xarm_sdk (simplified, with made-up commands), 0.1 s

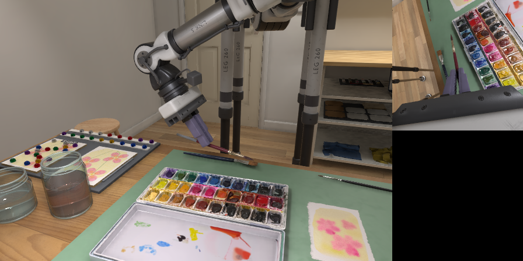R 597 -112 82, 4 55 -84, 96 -24 -11, 7. Base. Camera 1180 48 350, -88 -28 -37, -29 96 -3
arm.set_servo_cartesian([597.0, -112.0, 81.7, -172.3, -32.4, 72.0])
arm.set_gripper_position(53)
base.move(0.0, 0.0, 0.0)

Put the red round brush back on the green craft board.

arm.set_servo_cartesian([601.5, -121.0, 88.3, -170.2, -27.4, 62.9])
arm.set_gripper_position(0)
base.move(0.0, 0.2, 0.0)
